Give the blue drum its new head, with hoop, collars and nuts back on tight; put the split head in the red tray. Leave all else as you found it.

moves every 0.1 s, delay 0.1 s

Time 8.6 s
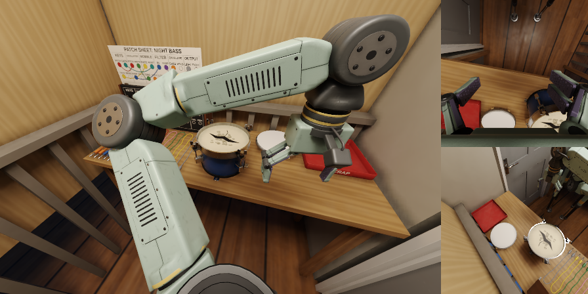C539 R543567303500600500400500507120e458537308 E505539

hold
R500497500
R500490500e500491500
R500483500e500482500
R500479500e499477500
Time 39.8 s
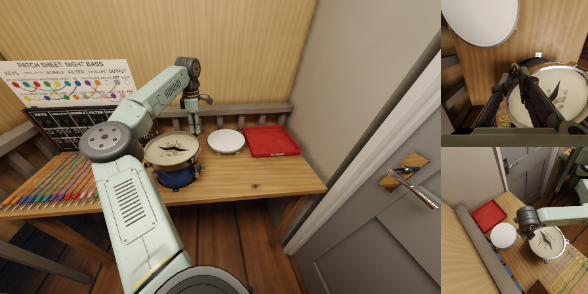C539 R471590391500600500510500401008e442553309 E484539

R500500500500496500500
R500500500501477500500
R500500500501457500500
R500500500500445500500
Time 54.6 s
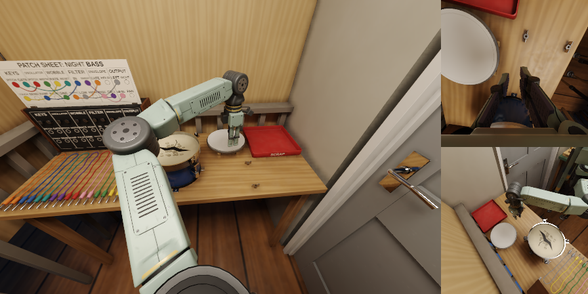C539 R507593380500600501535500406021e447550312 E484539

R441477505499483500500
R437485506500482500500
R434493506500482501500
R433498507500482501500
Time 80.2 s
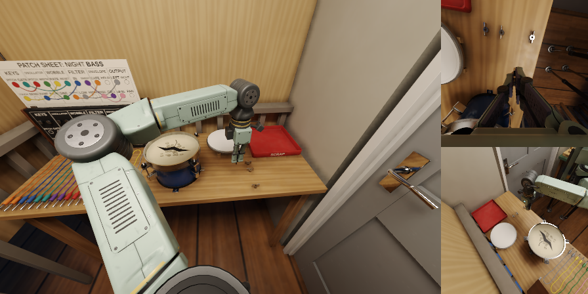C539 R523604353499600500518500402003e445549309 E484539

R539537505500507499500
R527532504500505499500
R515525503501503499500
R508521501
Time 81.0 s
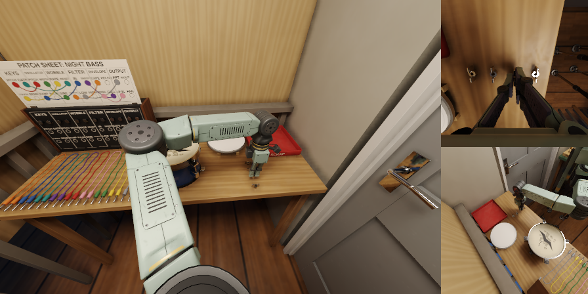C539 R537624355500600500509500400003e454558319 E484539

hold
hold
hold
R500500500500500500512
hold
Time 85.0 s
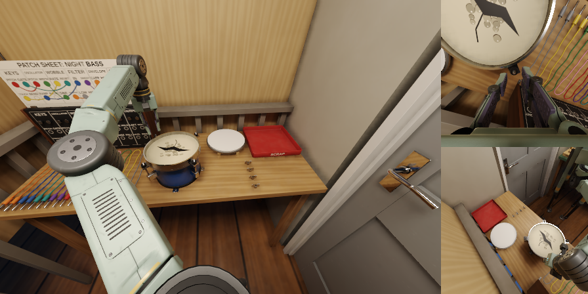C539 R425587387500600500412500453028e434554302 E484539

R500514500
R500518501
R501517501500500500486
R500511500
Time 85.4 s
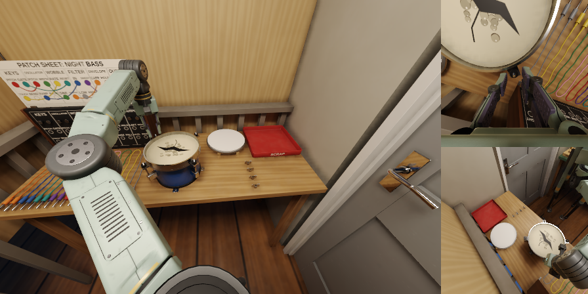C539 R425593388500600500412500453028e432557301 E484539

R500505500
hold
hold
hold
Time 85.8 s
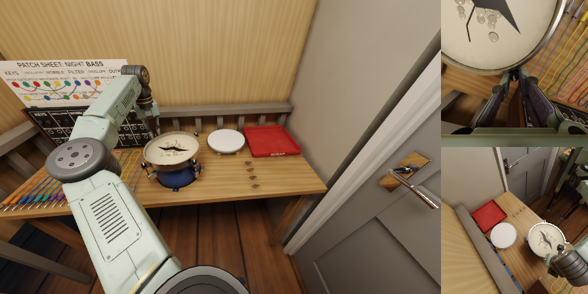C539 R425595388500600500412500453016e431557301 E484539

R500499500
R500492500
R501483500
R507474499
R517472497500499500500
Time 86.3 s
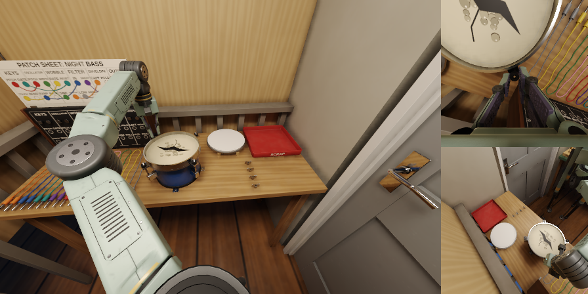C539 R426589387500600500412500452016e433554301 E484539

R535482495500497500500
R550493493500496500500
R562500492500496500500
R565500491500495500500
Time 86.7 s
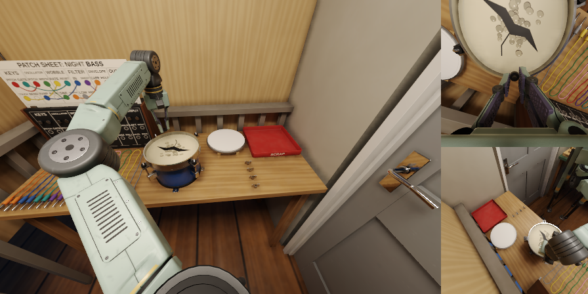C539 R444584385499600501414500448016e433551300 E484539

R567500490500495499500
R567500490499495499500
R569501491499495499500
R568501491500495500500
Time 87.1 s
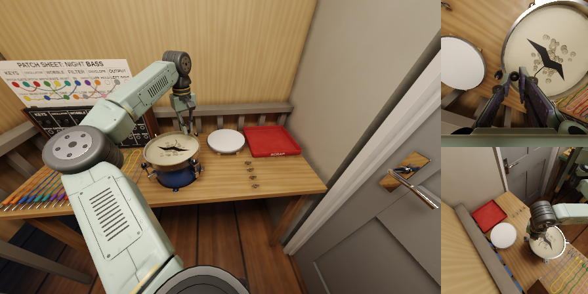C539 R472584381499600500418500442016e436550303 E484539

R567502491500495499500
R565505491500495499500
R566511491500495499500
R564516491500496500500
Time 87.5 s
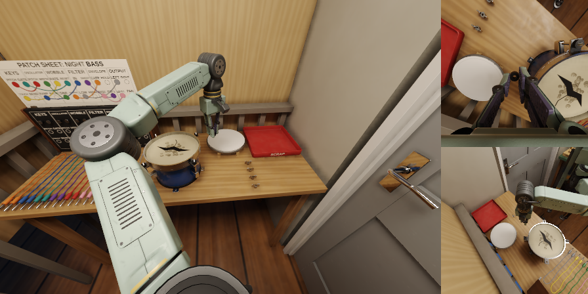C539 R499586378499600501423500436016e445549309 E484539

R564522491500496499500
R561525492500495499500
R560527492500495499500
R561527491500496499500
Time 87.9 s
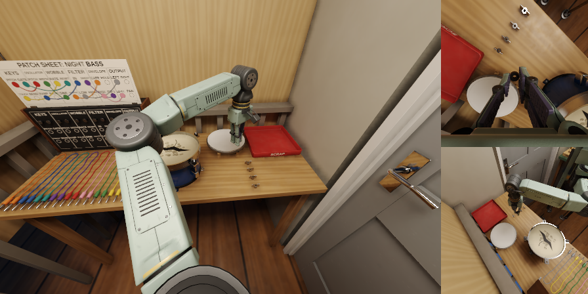C539 R525596374499600500427500431016e456551318 E484539

R560527491500496499500
R560526492500495500500
R560526492500495500500
R561527491500496499500
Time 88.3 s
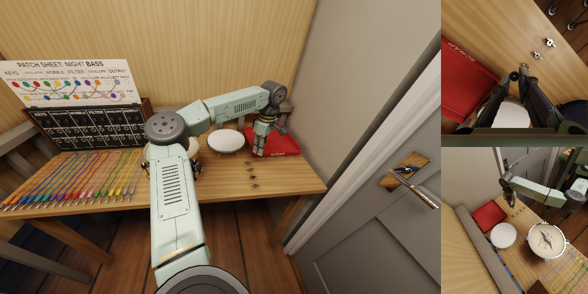C539 R550607371499600500432499427016e473555326 E484539

R558526492500496499500
R555526492501496499500
R542524494501497500500
R528523497
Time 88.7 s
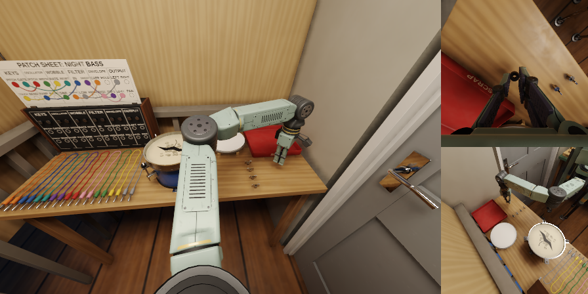C539 R572618367499600500436499423016e490560330 E484539

R514521499500499499500
R506520500
R502519500
R501516500
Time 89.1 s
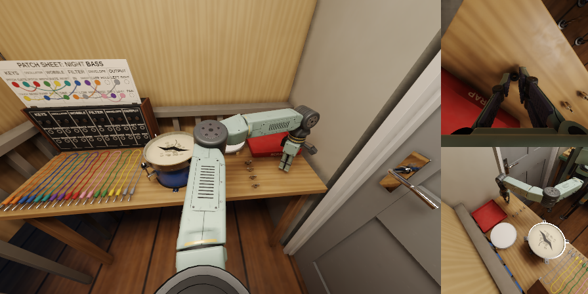C539 R576626367500600500437500423016e493564331 E484539

R500509500
hold
R499501500
hold
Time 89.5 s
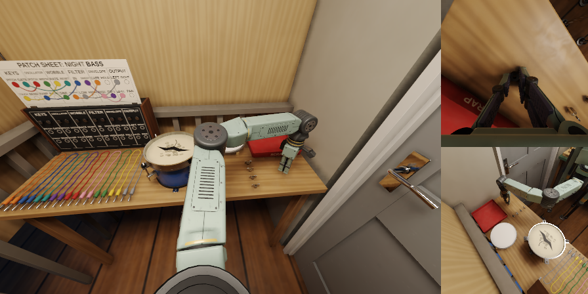C539 R576629367500600500436500423016e493565331 E484539

R500501500500500500510
hold
hold
hold
hold
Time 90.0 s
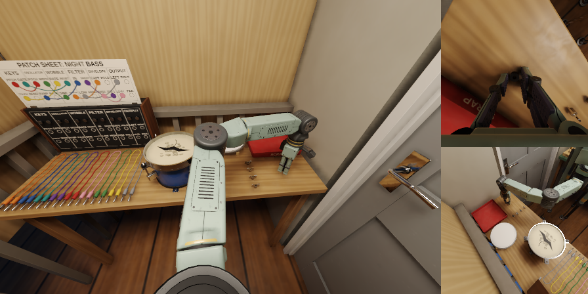C539 R576629367500600500436500423027e493566331 E484539

hold
R499491500
R496482499500499500500
R484471497500498500500
R470467494500497500500
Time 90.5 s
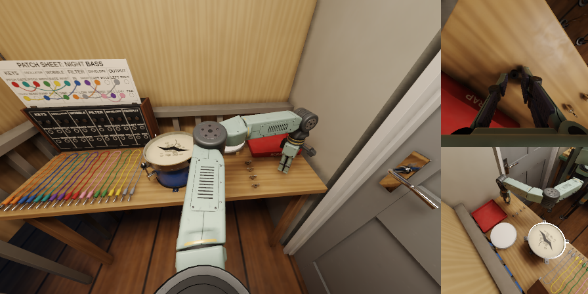C539 R575624367500600500437500422026e490562331 E484539

R454467491500495500500
R445472488500493500500
R439475487499493500500
R440476487499493501500
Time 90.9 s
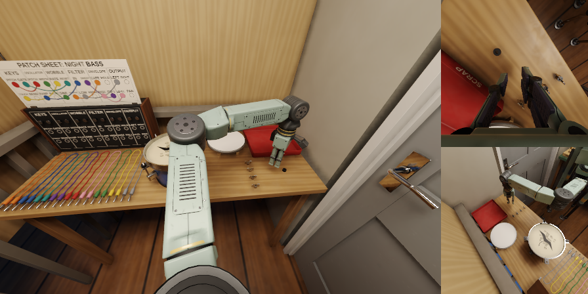C539 R556611363501600501443501418026e470555325 E484539

R438475487499493501500
R438475487499493501500
R439476487499493500500
R439475488499493500500
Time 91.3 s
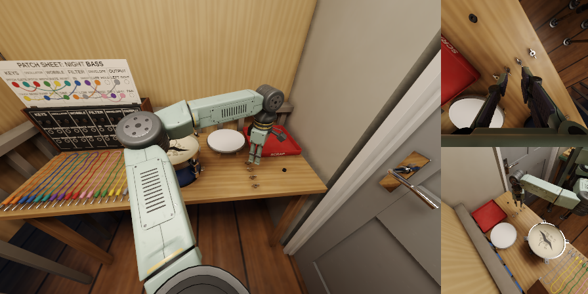C539 R531601357500600501451501413026e449549313 E484539

R439475487499493500500
R438476487499493501500
R436479487500493501500
R436483487499493501500
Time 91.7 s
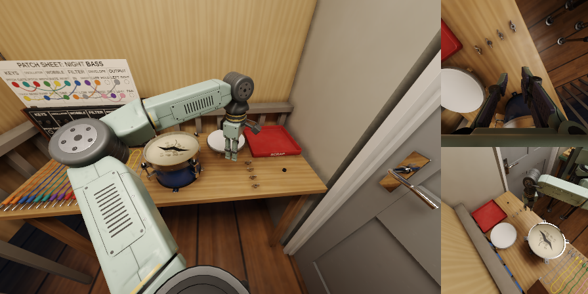C539 R506591352500600501460501408026e432547296 E484539

R439490487499493500500
R442495488499493500500
R456498491499495501500
R472499495500497501500
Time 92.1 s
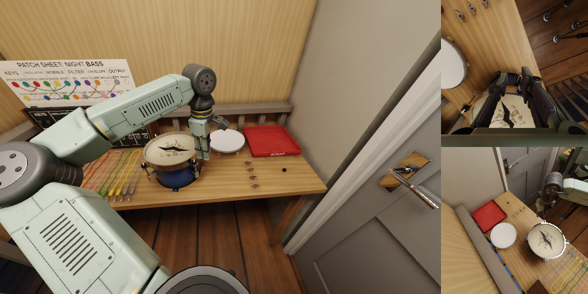C539 R482587346501600500469500405026e421549281 E484539

R487500498
hold
hold
hold
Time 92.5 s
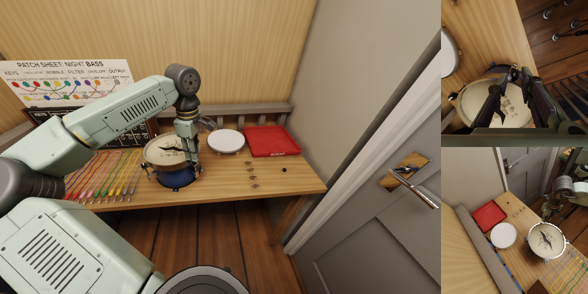C539 R477587345500600501471500404026e420549279 E484539

R500507500
R500514500
R500518500
R500517500500500500488e497505499
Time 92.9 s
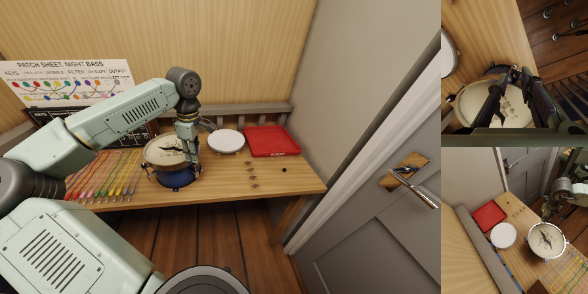C539 R477591345500600500471500404027e419552279 E484539

R500511500e498503499
R500505500e499500499
R500501500
hold
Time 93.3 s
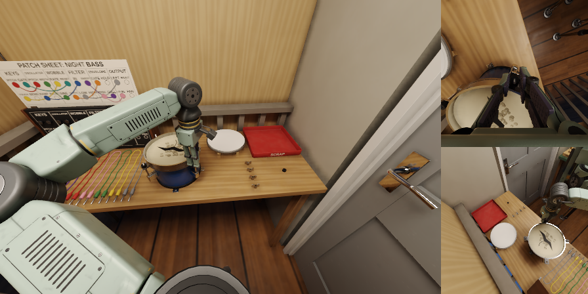C539 R476595346500600500471500404017e418552279 E484539

hold
R500499500
R500492500
R501484500
R506476500
